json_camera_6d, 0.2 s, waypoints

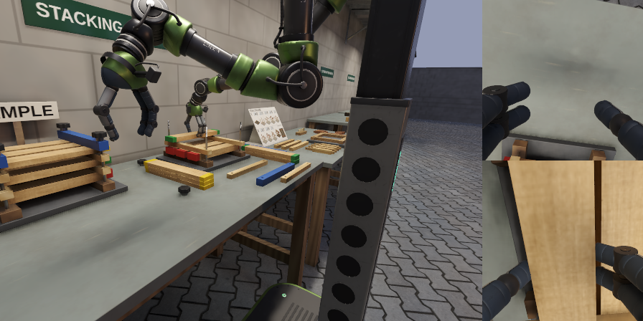R -232 -138 1265, -3 96 27, 81 18 -56, 49, tips 0 -33 145, 12 33 147, -12 33 146. L -234 -62 531, -4 96 28, -50 22 -84, 57, tips 0 37 145, 12 -37 147, -12 -36 147. Base. Camera 354, 4 -96 -28
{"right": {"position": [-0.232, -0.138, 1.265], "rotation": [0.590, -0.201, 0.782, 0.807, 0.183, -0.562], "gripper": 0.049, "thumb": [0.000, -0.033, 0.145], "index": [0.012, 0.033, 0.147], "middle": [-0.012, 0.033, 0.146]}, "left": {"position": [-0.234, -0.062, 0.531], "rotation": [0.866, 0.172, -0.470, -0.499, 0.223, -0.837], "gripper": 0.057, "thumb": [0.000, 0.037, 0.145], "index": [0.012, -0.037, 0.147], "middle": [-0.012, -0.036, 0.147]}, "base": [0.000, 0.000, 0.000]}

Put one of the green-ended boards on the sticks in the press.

{"right": {"position": [-0.233, -0.130, 1.268], "rotation": [0.590, -0.201, 0.782, 0.807, 0.184, -0.562], "gripper": 0.035, "thumb": [0.000, -0.027, 0.144], "index": [0.012, 0.028, 0.146], "middle": [-0.012, 0.028, 0.145]}, "left": {"position": [-0.234, -0.062, 0.531], "rotation": [0.866, 0.172, -0.470, -0.499, 0.222, -0.837], "gripper": 0.056, "thumb": [0.000, 0.037, 0.145], "index": [0.012, -0.036, 0.147], "middle": [-0.012, -0.036, 0.146]}, "base": [0.000, 0.000, 0.000]}
